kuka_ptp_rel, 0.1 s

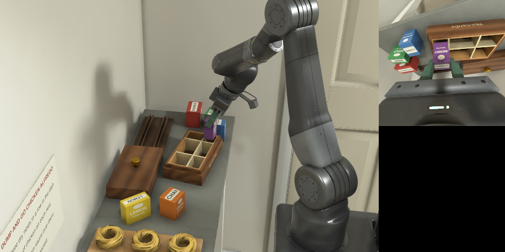R joints 50 33 92 27 38 -58, 400 -394 128, 43 -8 -90, 17 98 0, 39. Torso joints 511. Base. Camera 236 1139 1051, 13 -84 -52, -99 -16 0

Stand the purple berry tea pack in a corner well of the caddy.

PTP_REL {A1 -0.04, A2 0.01, A3 0.03, A4 0.00, A5 -0.06, A6 0.02}
GRIP(35.3)
